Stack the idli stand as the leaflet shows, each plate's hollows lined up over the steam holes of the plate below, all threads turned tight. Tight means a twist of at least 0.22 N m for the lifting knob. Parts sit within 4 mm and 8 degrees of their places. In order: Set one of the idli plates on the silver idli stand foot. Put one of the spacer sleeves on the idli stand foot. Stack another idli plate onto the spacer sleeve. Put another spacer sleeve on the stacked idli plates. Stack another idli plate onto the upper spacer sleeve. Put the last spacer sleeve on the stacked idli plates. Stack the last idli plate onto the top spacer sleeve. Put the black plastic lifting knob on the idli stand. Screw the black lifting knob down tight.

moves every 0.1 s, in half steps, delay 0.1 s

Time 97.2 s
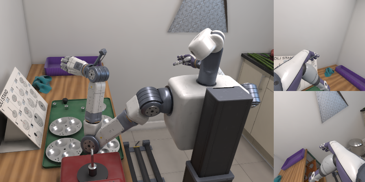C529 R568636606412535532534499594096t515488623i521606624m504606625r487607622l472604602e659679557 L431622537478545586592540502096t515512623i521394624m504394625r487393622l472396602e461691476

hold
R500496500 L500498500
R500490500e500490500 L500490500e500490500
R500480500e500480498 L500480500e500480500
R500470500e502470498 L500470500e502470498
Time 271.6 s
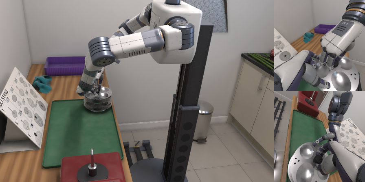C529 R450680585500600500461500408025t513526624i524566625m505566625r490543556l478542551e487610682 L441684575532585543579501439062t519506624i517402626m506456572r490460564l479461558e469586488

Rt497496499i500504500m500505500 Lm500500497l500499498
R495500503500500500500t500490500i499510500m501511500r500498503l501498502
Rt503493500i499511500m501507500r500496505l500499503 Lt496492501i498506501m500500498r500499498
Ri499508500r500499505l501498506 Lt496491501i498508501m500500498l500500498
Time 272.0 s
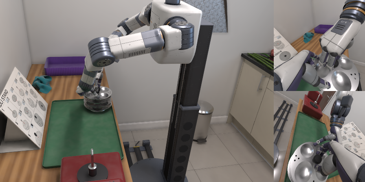C529 R449680586500600500468500405036t510521624i525571625m505572625r490543556l478541551e486609682 L441684575532584543579501439062t519506624i517402626m506456568r490459561l478460555e469586488

Rt503500500i500501500r500499503l500499505 Lm500500498r500499498l500499498
Ri500498500r500500502l500499502 Lm500499498r500499498
R498502500r500500502l500500502 Li498507501
R496504499r500500502 Lt496492501i498506500
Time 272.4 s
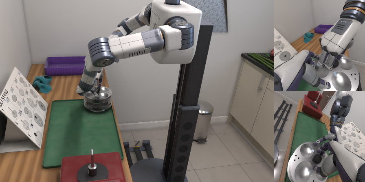C529 R449680586499600500468500405045t514517624i524577625m506577625r490540562l478539557e486608682 L441684575532584543579501439062t519506624i517402626m506456566r490458558l478459553e469587488

Rr500500502 Lt496493501i498505500m500501501r500501501l501501500
Rr500500502l501500501 Lt496494501i498504500m500501502l501501501
Rr500500502l501500501 Lt496495501i498503501m500501503r500501502l501501502
Rr500500502 Lm500500503r500500502l500501502
Lt496496501i498502501m500500503r500500503l500501502
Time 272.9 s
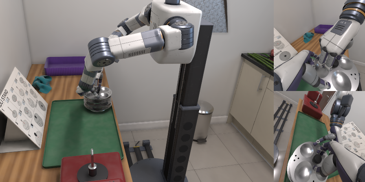C529 R449680586500600500468500405045t514517624i524577625m506577625r490541564l479539559e486609682 L441684575532584543579501439062t519506624i517402625m506456567r490459559l479460554e469586488

R498494502t501492500i500507500m500508500 L502510500t496497501i498501500
R498480502e493484505 L502496500t496499500i498499499m500500503r500501503l500500502
R496462501 L502474498t496503500i498496499m500500504r500501503l500500503
R497444504t500497500m500502500 L503450496500498500500t497504499i499495499m500500504r500501503l500500504
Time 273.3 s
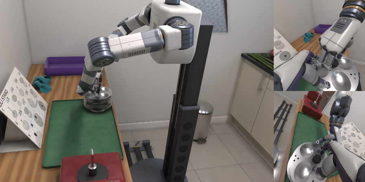C529 R449678586500600500468500405055t515512624i524582625m506582625r490540566l479539559e485607683 L441684575532585542579500439061t518505625i516402626m506456570r490459562l478461556e469586487

R497440520496506497500i500501500 L510438485500492500500l500500502
R491448545493516493500 L525440469502482498500t500502500r500500502l501500501
R485458571488524488500 L536446451504472499500t500501500
R481466584486528486500 L540450437504466499500
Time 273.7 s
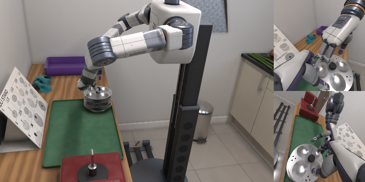C529 R448667591502600497463498407060t515509624i524584625m506584625r490541566l479539559e487600688 L443673572530584544583500445067t515509624i515397625m506456574r490460565l478461559e473584475

R480470590484530485500 L539452429504464499500e603564392
R478470596484530485500 L541452431506464499500e600544410
R478472592486528488500 L542456437506466501500e592530429
R482476578488526488500 L536462447504468499500e579522445
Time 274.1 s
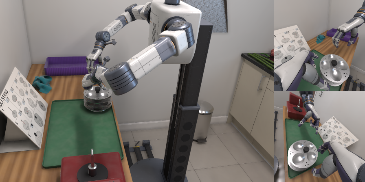C529 R444659611510598484442493419060t515509624i524584625m506584625r490540566l479539559e501581699 L452661557516582554595501470068t515510624i515397625m506456574r490460566l479461559e498599447

R487482561489520490500 L529470458504476499500e560512463
R492488541491514493500 L519480470502484498500
R492494525495508495500 L511490483502490500500
L505498495
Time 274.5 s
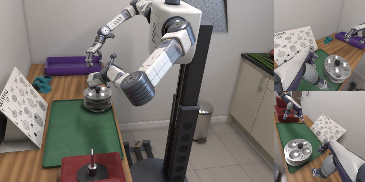C529 R442655622513596475432491427060t515509624i524584625m506584625r490540566l479539559e505575701 L457655549507581558599501485068t515510624i515397625m506456574r490460566l479461559e507601441

hold
hold
hold
hold
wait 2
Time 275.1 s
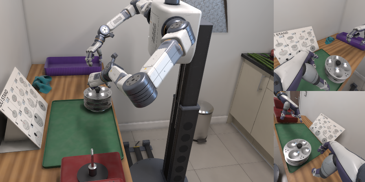C529 R441655623514596475431491428060t515509624i524584625m506584625r490540566l479539559e505574701 L457654548506581558599502487068t515510624i515397625m506456574r490460566l479461559e508601441

R502498500
hold
hold
hold
hold
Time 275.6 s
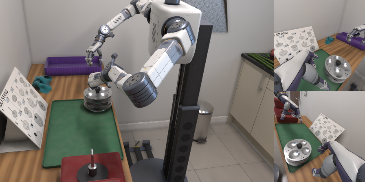C529 R442655623514596475431491428060t515509624i524584625m506584625r490541566l479539559e506574701 L457654549506581558599502487068t515510624i515397625m506456574r490460566l479461559e508601441

hold
hold
hold
hold
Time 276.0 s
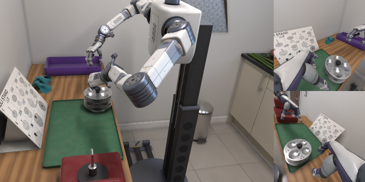C529 R442655623514596475431491428060t515509624i524584625m506584625r490540566l479539559e506574701 L457654549506581558599502487068t515510624i515397625m506456574r490460566l479461559e508601441

hold
